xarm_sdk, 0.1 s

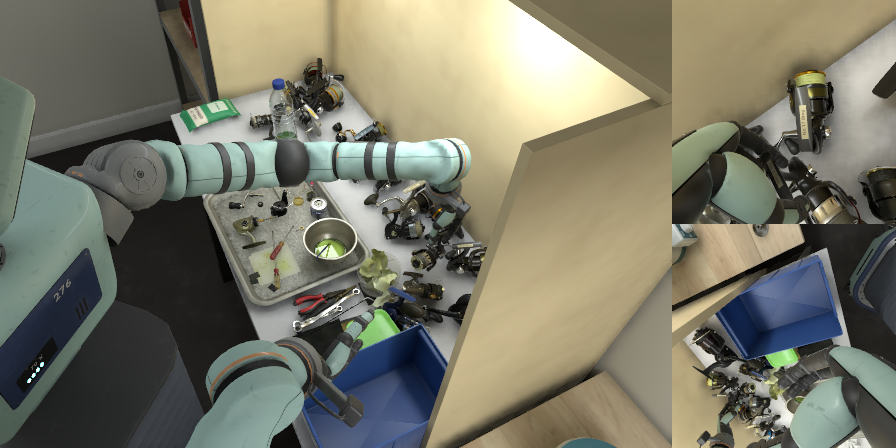R 503 113 335, 36 93 -10, -21 -2 -98, 54, tips 13 6 105, 18 73 105, 3 73 105. L 550 505 87, -22 -42 -88, -48 -74 47, 18, tips 13 -24 103, 13 -72 107, 6 -38 53. Camera 587 -221 921, -22 63 -75, 94 33 0
right.set_servo_cartesian([502.9, 112.6, 335.5, -95.7, 10.8, -22.5])
right.set_gripper_position(573)
right.move_thumb(12.7, 5.8, 104.7)
right.move_index(17.7, 72.6, 105.2)
right.move_middle(3.5, 72.8, 105.4)
left.set_servo_cartesian([550.3, 504.6, 87.0, 151.9, -1.9, -31.6])
left.set_gripper_position(189)
left.move_thumb(12.8, -24.4, 103.1)
left.move_index(13.2, -72.3, 106.5)
left.move_middle(5.6, -37.5, 52.9)

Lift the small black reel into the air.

right.set_servo_cartesian([502.9, 112.4, 335.4, -95.7, 10.8, -22.5])
right.set_gripper_position(575)
right.move_thumb(12.8, 5.5, 104.6)
right.move_index(17.7, 73.2, 105.0)
right.move_middle(3.5, 72.6, 105.3)
left.set_servo_cartesian([550.5, 504.4, 87.3, 151.9, -2.0, -31.6])
left.set_gripper_position(27)
left.move_thumb(13.0, -29.7, 102.0)
left.move_index(13.1, -68.0, 107.0)
left.move_middle(5.6, -37.6, 52.8)
